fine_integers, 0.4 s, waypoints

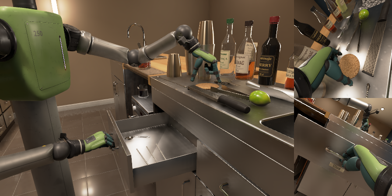R 256 93 67, 41 56 -72, 61 43 67, 0, tips 16 54 119, 21 57 125, 5 41 120, -12 45 119, -26 51 108. L 677 229 337, 0 0 -100, -98 21 0, 70, tips 15 13 123, 15 -101 125, 6 -44 74, -10 -40 66, -21 -39 59. Camera 599 -641 528, -20 93 -30, 98 20 -6
25635,9263,6654,11741,25313,11004,0,1555,5368,11915,2144,5683,12475,492,4056,11977,-1208,4476,11942,-2620,5083,10808,67688,22875,33672,-19696,24464,-5,6998,1471,1258,12269,1510,-10118,12511,615,-4362,7444,-973,-4021,6613,-2138,-3901,5942

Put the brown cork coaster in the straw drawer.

25621,9238,6736,11860,25276,11074,8,2101,8111,9962,1995,3502,11391,483,4273,12272,-1211,4482,11941,-2820,4783,10708,68307,22698,32940,-19692,24458,-1,6996,1489,1271,12265,1514,-10480,12401,615,-4374,7478,-975,-4023,6623,-2117,-3902,5950
